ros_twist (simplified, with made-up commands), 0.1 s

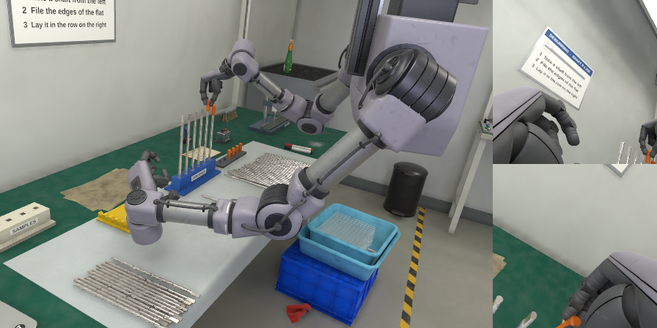R 505 -474 293, 6 -3 -100, 87 -50 7, 5, tips 15 36 124, 21 56 125, 5 56 125, -12 42 56, -28 39 51. L 550 -76 199, -20 -98 -9, -74 21 -64, 9, tips 15 -29 108, 22 -63 109, 5 -43 74, -11 -40 66, -27 -38 59. Base. Camera 258 923 646, 6 -93 -38, -99 -11 11

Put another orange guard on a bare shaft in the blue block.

right_twist: {linear: {x: -0.001, y: 0.001, z: -0.039}, angular: {x: 0.06, y: 0.10, z: 0.00}}
right_gripper: {position: 0.000}
right_thumb: {thumb_x: 0.000, thumb_y: 0.000, thumb_z: 0.000}
right_index: {index_x: 0.000, index_y: 0.000, index_z: 0.000}
right_middle: {middle_x: 0.000, middle_y: 0.000, middle_z: 0.000}
right_ring: {ring_x: 0.000, ring_y: 0.000, ring_z: 0.000}
right_little: {little_x: 0.000, little_y: 0.000, little_z: 0.000}
left_twist: {linear: {x: 0.000, y: 0.000, z: 0.000}, angular: {x: 0.00, y: 0.00, z: 0.00}}
left_gripper: {position: 0.009}
left_thumb: {thumb_x: 0.000, thumb_y: 0.000, thumb_z: 0.000}
left_index: {index_x: 0.000, index_y: 0.000, index_z: 0.000}
left_middle: {middle_x: 0.000, middle_y: 0.000, middle_z: 0.000}
left_ring: {ring_x: 0.000, ring_y: 0.000, ring_z: 0.000}
left_little: {little_x: 0.000, little_y: 0.000, little_z: 0.000}
cmd_vel: {linear: {x: 0.000, y: 0.000}, angular: {z: 0.00}}
